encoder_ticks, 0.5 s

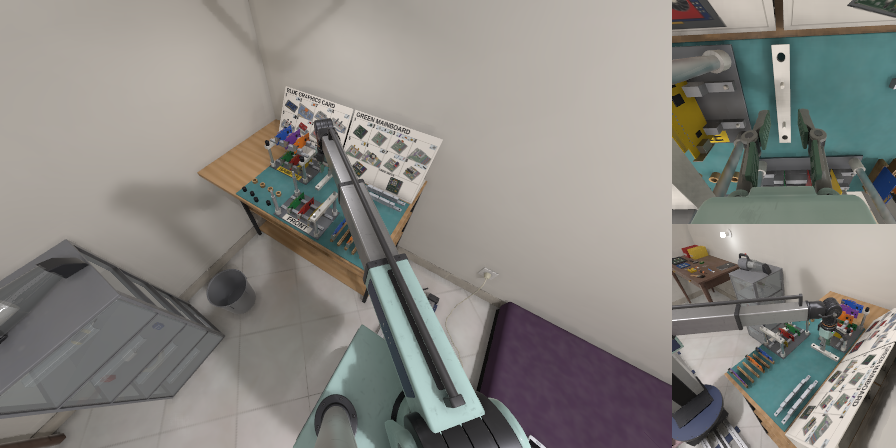R joints -48 88 250 247 0 -88 48, 684 716 71, 0 0 -100, 0 -100 0, 36. Torso joints 647. Base. Camera 15 210 826, 47 32 -82, 56 -83 0
1496,3046,250,247,2047,1050,2599,36,647,0,0,2048

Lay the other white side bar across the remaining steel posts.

1496,3040,250,247,2046,1058,2599,36,647,0,0,2048
